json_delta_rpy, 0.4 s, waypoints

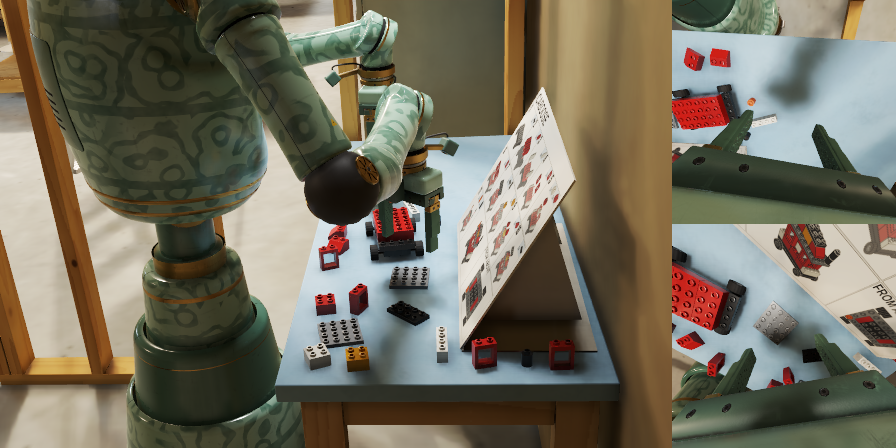R 318 -213 832, 0 1 -100, 37 -93 -1, 83. L 420 99 879, 0 1 -100, 63 77 1, 83. Base. Camera -234 -1321 1440, 33 85 -42, 92 -39 -8

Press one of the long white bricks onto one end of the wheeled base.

{"right": {"position": {"x": -32.4, "y": -108.4, "z": -4.2}, "rotation": {"roll": -0.3, "pitch": 0.4, "yaw": -28.9}}, "left": {"position": {"x": 16.5, "y": -52.3, "z": -56.0}, "rotation": {"roll": -0.4, "pitch": -0.4, "yaw": 22.3}}}
